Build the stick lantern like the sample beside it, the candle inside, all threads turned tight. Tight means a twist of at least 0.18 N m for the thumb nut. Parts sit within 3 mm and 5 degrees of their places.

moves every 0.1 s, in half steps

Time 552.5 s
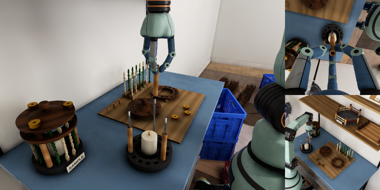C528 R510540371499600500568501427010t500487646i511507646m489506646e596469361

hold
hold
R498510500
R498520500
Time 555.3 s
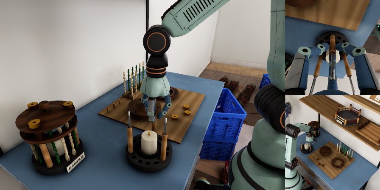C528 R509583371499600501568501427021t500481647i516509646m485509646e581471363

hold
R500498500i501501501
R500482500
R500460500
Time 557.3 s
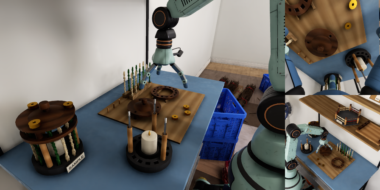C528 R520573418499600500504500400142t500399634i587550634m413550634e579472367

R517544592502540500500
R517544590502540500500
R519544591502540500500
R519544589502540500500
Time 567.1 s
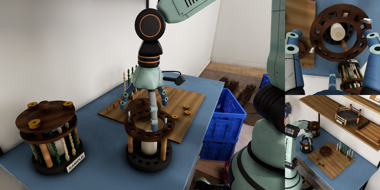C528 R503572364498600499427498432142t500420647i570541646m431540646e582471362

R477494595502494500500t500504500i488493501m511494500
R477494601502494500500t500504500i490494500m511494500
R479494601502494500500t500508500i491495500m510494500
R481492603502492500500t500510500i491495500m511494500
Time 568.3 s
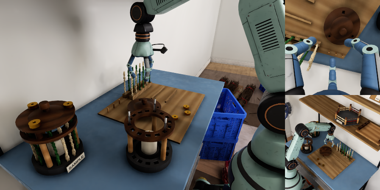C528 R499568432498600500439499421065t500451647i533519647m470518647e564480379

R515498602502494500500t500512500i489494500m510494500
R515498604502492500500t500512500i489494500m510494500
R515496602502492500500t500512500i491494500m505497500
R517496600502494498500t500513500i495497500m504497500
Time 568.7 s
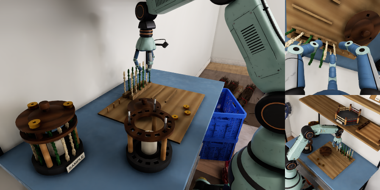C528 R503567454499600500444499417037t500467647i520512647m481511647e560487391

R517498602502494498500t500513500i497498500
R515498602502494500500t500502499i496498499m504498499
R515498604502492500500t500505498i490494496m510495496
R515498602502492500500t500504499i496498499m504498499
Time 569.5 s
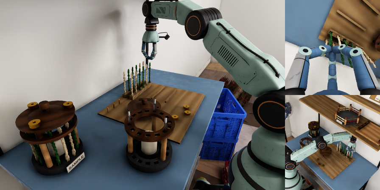C528 R510566494500600500451500413004t500487643i508504642m492504642e554516421

R500502514t500493504
hold
hold
hold
hold
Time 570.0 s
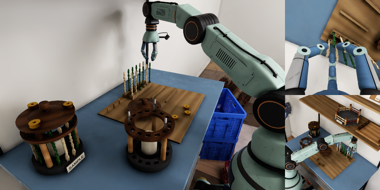C528 R510567496500600500452500412023t500480647i517509646m483509646e554519423

R500514502502500502500
R498528502
R500530500
R500526500
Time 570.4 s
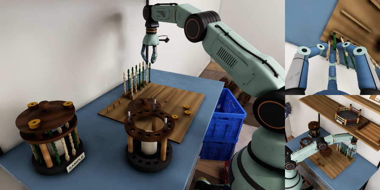C528 R510571496499600501452501412023t500480647i517509646m483509646e555517421

R500514500
hold
hold
Rt500506499i496498500m504498500
hold
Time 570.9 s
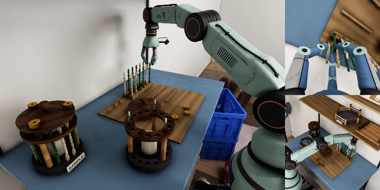C528 R510573496499600501452501412022t500482647i516509646m484509646e555516421

Rt500505500i496498500m504498500
Rt500504500i496498500m504498500
Rt500504500i496498500m504498500
Rt500504500i496498500m504498500
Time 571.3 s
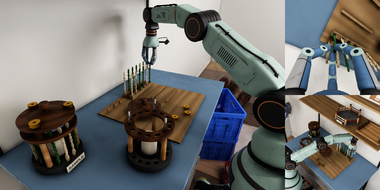C528 R510573496499600501452501412010t500488646i512506647m488506647e555516421

Rt500504500i496498500m504498500
Rt500504501i500501500m500501500
Rt500504500i500501499
Rt500500499i497499499m503499499
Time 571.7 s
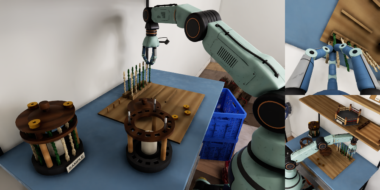C528 R510573496499600501452501412006t500493647i511506647m489506647e555516421

Rt500502498i492496497m508496497
Rt500503498i490495496m509495496
hold
Ri492497496
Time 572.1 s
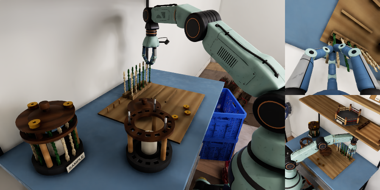C528 R510573496499600501452501412003t500494646i510504647m490504647e555516421

Rt500503498
R500498500
R500484500
R500470500
R500464500
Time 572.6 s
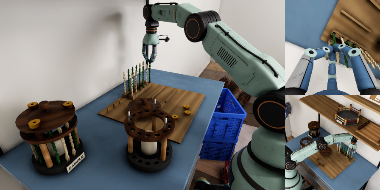C528 R510568496499600501452501412003t500494645i510504647m490504647e555517421

R500468498500498500500
R503480482
R509488462500498500500
R516486435500496500500
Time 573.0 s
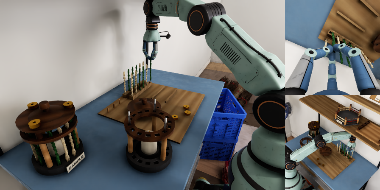C528 R511564490499600501453501412003t500494645i510504647m490504647e556510417

R521486417500494500500
R525484405500494500500
R527484403498494500500
R527484401498494498500
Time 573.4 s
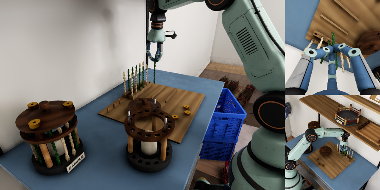C528 R516561470499600502457501410003t500494645i510504647m490504647e563490398

R525486401498494498500
R525486401498494500500
R525484401498494500500
R521482399498494498500m509498496
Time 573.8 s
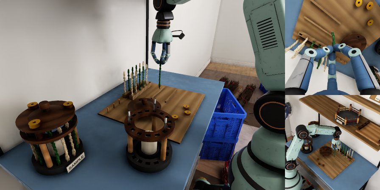C528 R522558448499600501462501408003t500494645i510504647m490504647e571478381

R515482399498494498500
R507480400498494498500
R499478400498494500500
R491476402498494500500
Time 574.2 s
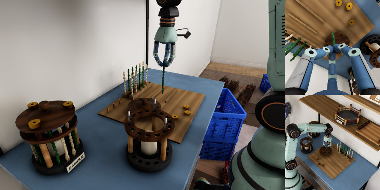C528 R522553426499600502466501406003t500494645i510504647m490505647e581472366

R483476402496494498500
R473474405496492498500
R463472407498492500500
R457472409498494500500
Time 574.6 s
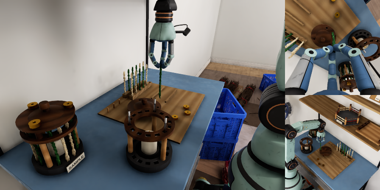C528 R516548405499600501471500404003t500494645i510504647m490505647e588470359

R451472413498494500500
R449472414496494500500
R447472414496494500500i491498496
R447470416498494500500
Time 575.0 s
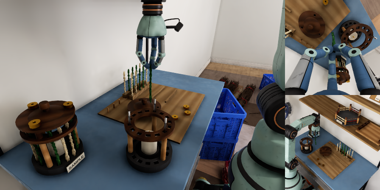C528 R505542386499600500475500403003t500494645i510504647m490505647e589470361

R447470414498494500500
R449472414
R452476419498496502500t500502499
R458484429498494500500
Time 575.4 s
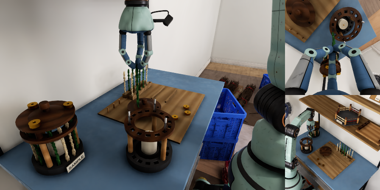C528 R495536368499600500479499402003t500494645i510504647m490505647e583471362

R466494441
R479512465498498500500
R489526482498498502500
R496518494
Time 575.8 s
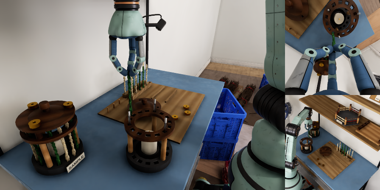C528 R490539361499600499481499402003t500494645i510504647m490505647e578472362

hold
R500500500
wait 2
R498502498
R496504494
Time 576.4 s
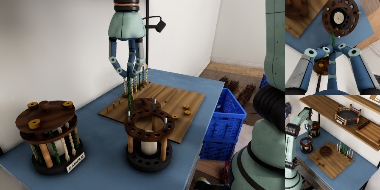C528 R490539361499600499481498402003t500494645i510504647m490505647e578472362

R496504496
R498504500
R500506500
R500508500
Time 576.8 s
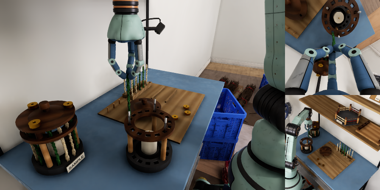C528 R490541360499600499481498402003t500494645i510504647m490505647e577472362

R500510500
R500512500
hold
Rm509497495
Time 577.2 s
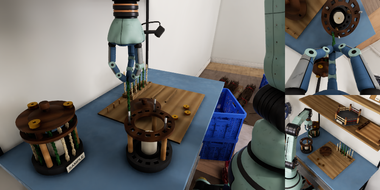C528 R490542360499600499481498402003t500494645i510504647m490505647e577472362

hold
hold
R500518502498500500500
R500536502
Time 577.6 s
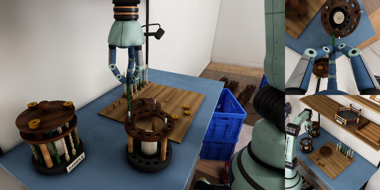C528 R490545361499600498481498402003t500494645i510504647m490504646e577472362

R502548502498500500500m509498496
R502554502498500500500
R500564502498500500500
R500570500
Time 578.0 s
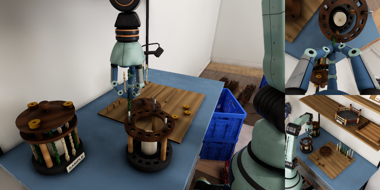C528 R490558361499600496481496402003t500494645i510504647m490504647e575473362

R500562500
R500548500
R500532500
R500522500
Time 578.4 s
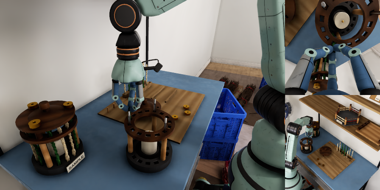C528 R490568361499600496481496402003t500494645i510504647m490504647e572474362

R502518500
R500516500
R500508500
hold
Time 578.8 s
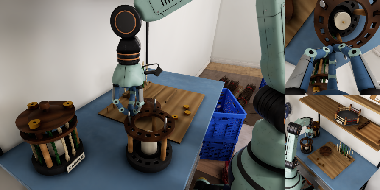C528 R490570361499600497481496402003t500494645i510504647m490504647e571474362

hold
R500508500
R500514500t500501500i493498497m507498497
Ri498499499m502499499
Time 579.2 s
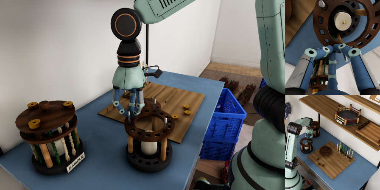C528 R490572361499600497481496402003t500493646i510504647m490504647e570474362

R500502500t500499500i501501500m499501500
Rt500497500i503502500m497502500
Rt500495500i504503500m496503500
Rt500492501i505504500m495504500
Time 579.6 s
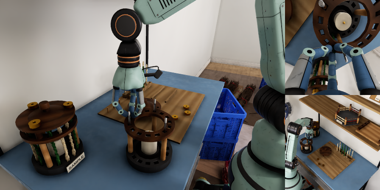C528 R490572361499600497481496402011t500489646i513506647m487507647e570474362

Rt500493501i503503500m497503500
hold
Rt500498500
Rt500499500
R500496500t500497500i502501500m499501500
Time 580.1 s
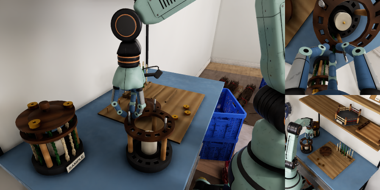C528 R490572361499600497481496402019t500483647i515509647m484509647e570474362

R500482500
R500470504i501501500
R503474520
R503482540500502500500
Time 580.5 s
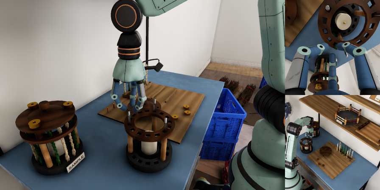C528 R490567364499600496481496402023t500481647i517510647m483510647e572474363

R506490562500504500500
R508496580502506498500
R511500594502508498500
R511502598502508500500
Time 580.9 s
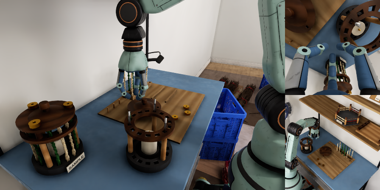C528 R493566382499600497476497403023t500481647i517510647m483510647e572474365

R511500602502506500500
R511500602502506500500
R511502602502508500500
R511502604502508500500
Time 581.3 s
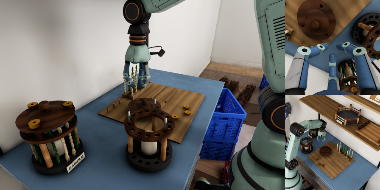C528 R495566405499600497471497404023t500481647i517510647m483510647e570475369

R509500602502506500500
R509500598504506500500
R511500600504508498500
R511500602502508500500
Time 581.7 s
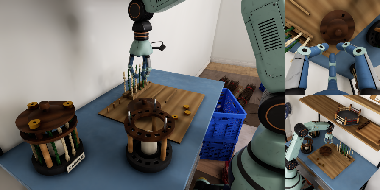C528 R498566427499600498465498406023t500481647i517510647m483510647e565479376

R511502602502508500500
R511500600502508500500
R509500600502506500500
R511500602504506500500
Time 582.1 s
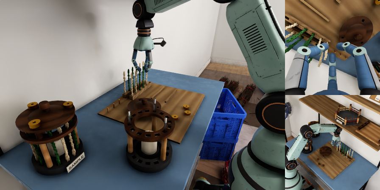C528 R501566449499600499461499408023t500481647i517510647m483510647e560485387

R511502600504508500500
R511502600502508500500
R511500600502506500500
R511500600502508500500
